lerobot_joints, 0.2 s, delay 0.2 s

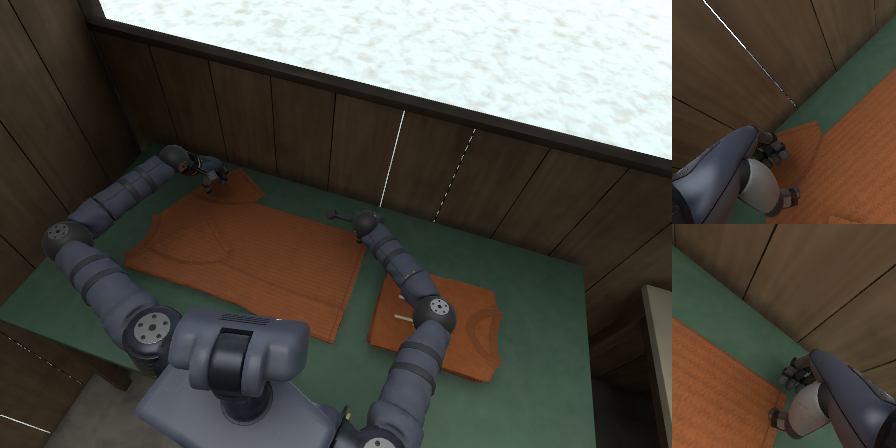R joints 82 5 -93 61 -126 60 -123, 685 42 38, 0 0 -100, 99 16 0, 33, tips 15 22 124, 21 71 125, 4 71 125, -13 72 122, -28 74 109. L joints 85 80 -82 89 82 -56 12, 561 500 128, 0 0 -100, -100 0 0, 39, tips 15 -20 124, 21 -74 125, 4 -74 125, -13 -75 121, -28 -77 109. Torso joints 616. Base. Camera -48 -152 1078, 56 22 -80, 45 -89 7
{"right_j1.pos": 82.2, "right_j2.pos": 5.1, "right_j3.pos": -92.6, "right_j4.pos": 61.0, "right_j5.pos": -126.0, "right_j6.pos": 60.1, "right_j7.pos": -122.7, "right_grip.pos": 35, "right_thumb_x.pos": 15.2, "right_thumb_y.pos": 22.5, "right_thumb_z.pos": 124.2, "right_index_x.pos": 20.7, "right_index_y.pos": 70.8, "right_index_z.pos": 125.1, "right_middle_x.pos": 4.3, "right_middle_y.pos": 70.9, "right_middle_z.pos": 125.1, "right_ring_x.pos": -12.5, "right_ring_y.pos": 71.8, "right_ring_z.pos": 121.5, "right_little_x.pos": -27.7, "right_little_y.pos": 73.8, "right_little_z.pos": 109.1, "left_j1.pos": 84.5, "left_j2.pos": 79.8, "left_j3.pos": -82.2, "left_j4.pos": 89.4, "left_j5.pos": 81.9, "left_j6.pos": -56.1, "left_j7.pos": 11.6, "left_grip.pos": 41, "left_thumb_x.pos": 15.1, "left_thumb_y.pos": -19.9, "left_thumb_z.pos": 124.1, "left_index_x.pos": 20.8, "left_index_y.pos": -73.8, "left_index_z.pos": 125.1, "left_middle_x.pos": 3.8, "left_middle_y.pos": -74.2, "left_middle_z.pos": 125.1, "left_ring_x.pos": -12.6, "left_ring_y.pos": -74.7, "left_ring_z.pos": 121.4, "left_little_x.pos": -27.9, "left_little_y.pos": -76.9, "left_little_z.pos": 109.3, "t1.pos": 615.9, "forward.pos": 0.0, "left.pos": 0.0, "turn_left.pos": 0.0}

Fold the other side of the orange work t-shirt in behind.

{"right_j1.pos": 82.2, "right_j2.pos": 5.1, "right_j3.pos": -92.6, "right_j4.pos": 61.0, "right_j5.pos": -126.0, "right_j6.pos": 60.1, "right_j7.pos": -122.7, "right_grip.pos": 35, "right_thumb_x.pos": 15.4, "right_thumb_y.pos": 22.3, "right_thumb_z.pos": 124.2, "right_index_x.pos": 20.7, "right_index_y.pos": 70.3, "right_index_z.pos": 125.1, "right_middle_x.pos": 4.2, "right_middle_y.pos": 71.2, "right_middle_z.pos": 125.1, "right_ring_x.pos": -12.6, "right_ring_y.pos": 71.8, "right_ring_z.pos": 121.6, "right_little_x.pos": -27.6, "right_little_y.pos": 73.6, "right_little_z.pos": 109.1, "left_j1.pos": 83.0, "left_j2.pos": 72.6, "left_j3.pos": -81.7, "left_j4.pos": 78.8, "left_j5.pos": 82.4, "left_j6.pos": -54.6, "left_j7.pos": 8.9, "left_grip.pos": 41, "left_thumb_x.pos": 14.9, "left_thumb_y.pos": -19.5, "left_thumb_z.pos": 123.9, "left_index_x.pos": 20.9, "left_index_y.pos": -74.2, "left_index_z.pos": 125.0, "left_middle_x.pos": 3.7, "left_middle_y.pos": -74.0, "left_middle_z.pos": 125.0, "left_ring_x.pos": -12.6, "left_ring_y.pos": -74.2, "left_ring_z.pos": 121.4, "left_little_x.pos": -27.9, "left_little_y.pos": -76.8, "left_little_z.pos": 109.3, "t1.pos": 615.9, "forward.pos": 0.2, "left.pos": 0.0, "turn_left.pos": 0.0}
